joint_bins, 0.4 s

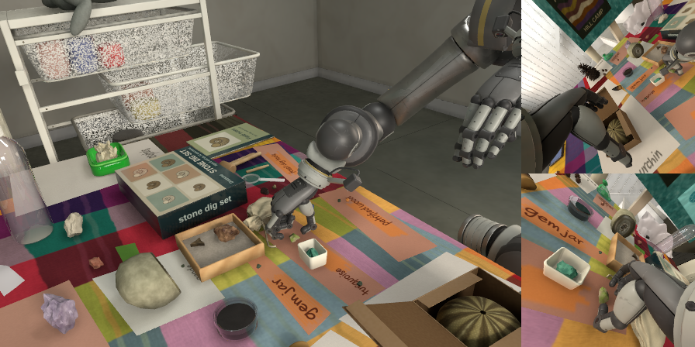R joints 71 35 -33 104 19 -84 48, 752 -223 5, 0 0 -100, 97 -24 0, 20, tips 14 16 90, 14 62 91, 5 37 62, -8 34 56, -18 32 50. L joints 143 32 -85 132 69 -98 98, 597 24 234, 0 0 -100, -100 0 0, 81, tips 13 10 103, 18 -89 104, 3 -90 105, -11 -90 102, -24 -88 86. Torso joints 85. Camera 1080 311 475, -40 -79 -47, -86 50 -9

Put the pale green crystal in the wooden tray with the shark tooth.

128 129 124 126 128 133 131 66 128 128 128 127 128 128 128 128 128 128 128 128 128 128 128 128 128 128 128 128 128 128 255 128 128 128 128 128 128 128 128 128 128 128 128 128 128 128 128
